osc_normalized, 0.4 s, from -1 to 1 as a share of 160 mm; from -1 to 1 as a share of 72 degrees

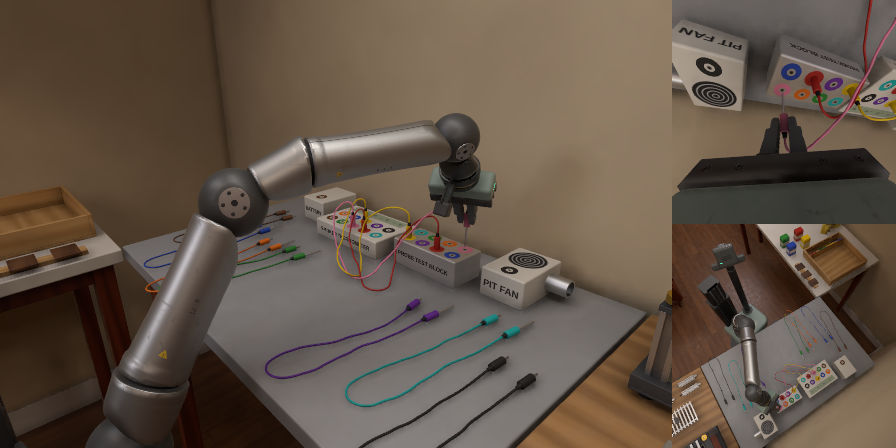R 660 -245 136, 58 7 -81, -12 99 0, 12. Base. Camera -184 -533 469, 76 54 -37, 57 -82 -3

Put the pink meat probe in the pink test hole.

[0.002, -0.003, -0.095, 0.000, 0.000, 0.000, 1.00, 0.000, 0.000, 0.000]
